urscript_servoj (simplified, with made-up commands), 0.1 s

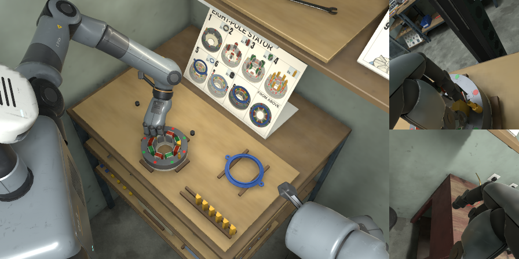R joints 62 84 -34 104 -100 82 -145, 555 -243 494, 0 0 -100, 100 0 0, 71, tips 17 -13 122, 29 105 124, 6 44 75, -13 40 67. L joints 35 86 -70 100 123 -69 -122, 348 388 79, -1 -2 -100, 59 81 -2, 3, tips 16 -32 123, 25 -58 125, 6 -45 63, -14 -42 57. Torso joints 861. Base. Camera 241 -393 1200, 17 55 -82, 95 -31 -1
right: servoj([1.0884, 1.4733, -0.5916, 1.8133, -1.7373, 1.4280, -2.5320])
right: rq_move(67)
right: set_thumb([0.017, -0.013, 0.122])
right: set_index([0.029, 0.105, 0.124])
right: set_middle([0.006, 0.044, 0.075])
right: set_ring([-0.013, 0.040, 0.067])
left: servoj([0.6137, 1.4989, -1.2248, 1.7375, 2.1473, -1.1975, -2.1315])
left: rq_move(246)
left: set_thumb([0.016, -0.032, 0.123])
left: set_index([0.025, -0.058, 0.125])
left: set_middle([0.006, -0.045, 0.063])
left: set_ring([-0.014, -0.042, 0.057])
set_torso([0.861])
set_base([0.000, 0.000, 0.0000])

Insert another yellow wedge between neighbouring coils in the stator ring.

right: set_index([0.029, 0.105, 0.123])
right: set_ring([-0.013, 0.040, 0.068])
left: servoj([0.6128, 1.4967, -1.2253, 1.7358, 2.1458, -1.1958, -2.1319])
left: rq_move(255)
left: set_thumb([0.019, -0.042, 0.121])
left: set_index([0.024, -0.049, 0.121])
left: set_ring([-0.013, -0.042, 0.057])
set_base([0.000, 0.000, 0.0003])
